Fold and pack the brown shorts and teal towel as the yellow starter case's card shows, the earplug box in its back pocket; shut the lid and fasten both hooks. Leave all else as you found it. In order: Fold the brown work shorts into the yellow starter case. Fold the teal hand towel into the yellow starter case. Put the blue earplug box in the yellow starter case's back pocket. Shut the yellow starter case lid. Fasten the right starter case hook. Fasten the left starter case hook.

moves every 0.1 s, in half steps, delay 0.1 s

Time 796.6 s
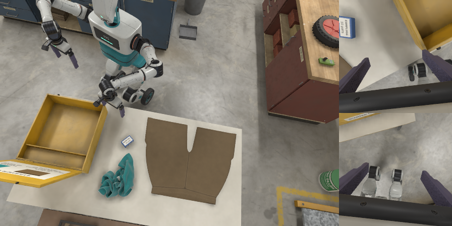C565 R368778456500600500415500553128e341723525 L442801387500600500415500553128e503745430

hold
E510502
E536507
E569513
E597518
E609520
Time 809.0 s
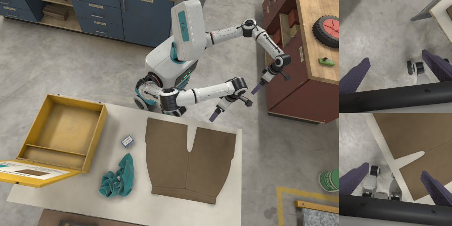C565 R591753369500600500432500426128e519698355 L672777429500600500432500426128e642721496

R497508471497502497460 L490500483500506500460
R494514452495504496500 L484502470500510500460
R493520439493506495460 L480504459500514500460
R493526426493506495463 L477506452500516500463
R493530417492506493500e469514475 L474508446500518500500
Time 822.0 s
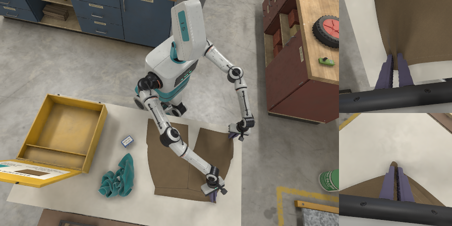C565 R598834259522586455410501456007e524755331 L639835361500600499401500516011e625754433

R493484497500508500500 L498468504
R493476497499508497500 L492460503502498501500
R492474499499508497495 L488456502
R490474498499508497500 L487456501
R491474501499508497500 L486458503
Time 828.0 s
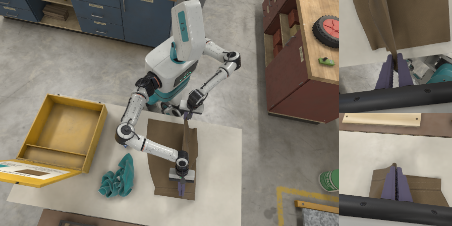C565 R545807266510582444403520513003e469739329 L553791374500600500401500516011e605717429

R525500503500496500500 L511500504500496500500 B500500489
R529500502500496500500 L513500505500494500500 B500500488
R531500502500496500500 L513500505503494499500 B500500486
R533500503500494500500 L513500506503496499500 B500500484
R535500503500494500500 L515500507500496500500e510490509 B500500484
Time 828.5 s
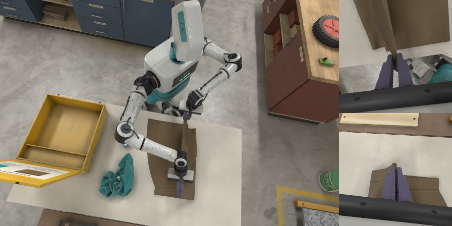C565 R543807265509582444403520514003e468738330 L552791374500600501401500517011e606717426

R538500506500494500500 L517500507500494500500 B500500483
R543498504498494499500 L519498508500492500500 B500500482
R545500504498494499500 L519500507500494500500 B500500481
R546500504500494500500 L519500507500494500500 B500500480
R550500505500492498500 L520500509500492500500 B500500479
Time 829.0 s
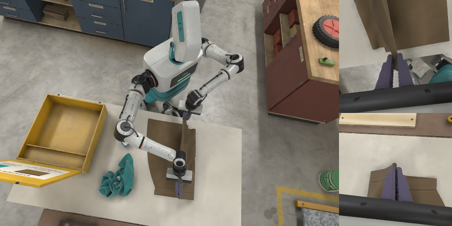C565 R541807265508582444403520515003e468737332 L551791374500600501402500518011e607715423

R552500506500492498500e536490496 L522498509500492500500 B500500479
R552500505500492500500e538492496 L523498509500492500500 B500500479
R556498505500492500500e542498494 L525500509500492500500 B500500478
R556500506500492500500 L525500509502492500500 B500500477
R556500505498492500500 L525500510502492500500 B500500476
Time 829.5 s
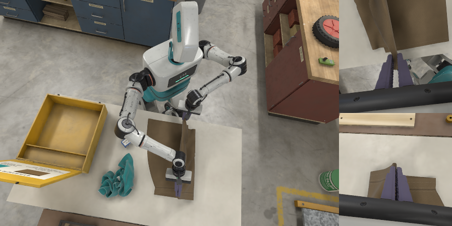C565 R540807265508583444403520515003e468736335 L551791374500600500402500519011e610715419

R560500505498490500500 L525500510500490498500 B500500476
R562498506500490500500 L527500510500490498500 B500500476
R564500507500490500500 L527500511500490500500 B500500476
R564500506500490500500 L527500510500490500500 B500500476
R564500507498492500500 L525498510500492500500e521492518 B500500476
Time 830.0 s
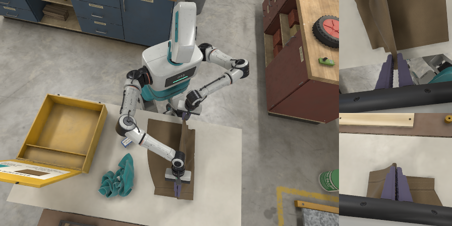C565 R540807265508582444403520515003e469737338 L551791374501600500402501519011e613714414

R562500507498492500500 L525500511502492500500e521492517 B500500476
R562500506500490498500 L528500511500490500500 B500500476
R562498505500490498500 L528500510500490500500 B500500477
R562500506498490500500 L526498510500490500500 B500500477
R562500507498490500500 L526498511502490500500 B500500477
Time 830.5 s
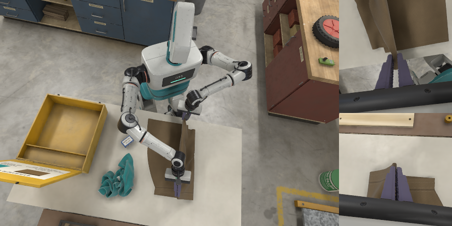C565 R540807265508582444403520515003e471738342 L551791374500600500402500519011e615713410

R560500506500492500500 L526500511502492500500 B500500477
R560500507500492500500 L525500511500492500500 B500500478
R561500505498490500500 L525500510500490500500 B500500479
R559498505498492498500 L525500510500490498500 B500500480
R555498506500492498500 L525500509500492498500 B500500480
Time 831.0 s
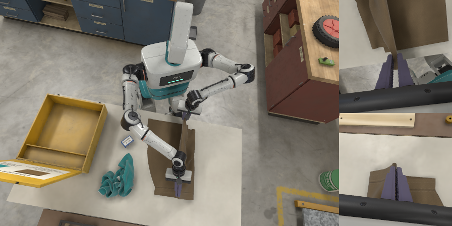C565 R540807265508582443403520515003e474740347 L551791374500600501402500518011e618713406

R553500505500492500500 L523500509500492500500 B500500481
R551500505500492500500 L521500507502492500500 B500500482
R552500506498492500500 L521500507502494500500e517494516 B500500482
R547500504498494500500 L520498509500494500500 B500500483
R545500504500494500500 L518498509500492500500 B500500485
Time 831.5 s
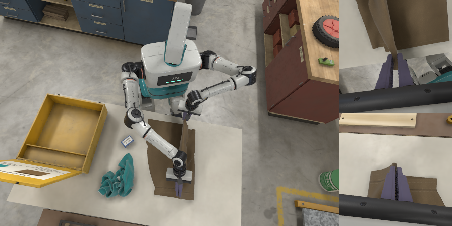C565 R541807265509582443403520515003e478742351 L552791374501600501402500518011e619712403

R544500506500494500500 L518500507500492500500 B500500486
R542500504500494500500 L518500506500494500500 B500500487
R537498502500494498500 L516500507500496500500 B500500488
R534500504498494499500 L516500507500496500500 B500500489
R532500503498496500500 L514500505500494500500 B500500490
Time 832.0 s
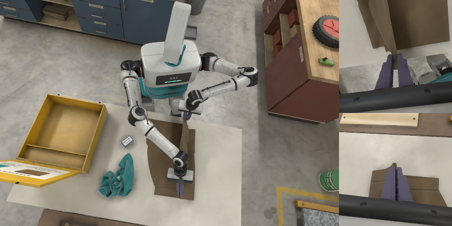C565 R543807265510582444403521514003e482745354 L552791374500600501402500517011e621712401

R527500501500496500500 L512500505 B500500492
R526500504500496500500 L512498505500496500500 B500500493
R523500502500496500500 L509498504 B500500495
R519500501 L507500504502498499500 B500500496
R515500502500498500500 L507500502502498499500 B500500497
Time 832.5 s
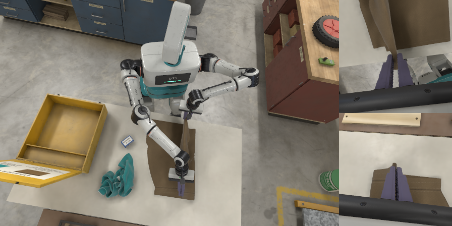C565 R545807266510582444403521513003e486746357 L553791374500600500401500516011e623712400

R511500501 L505500503500498500500
R508500500 L503500503
R508500500 L502500501
R506500500 L502500501500498500500
hold
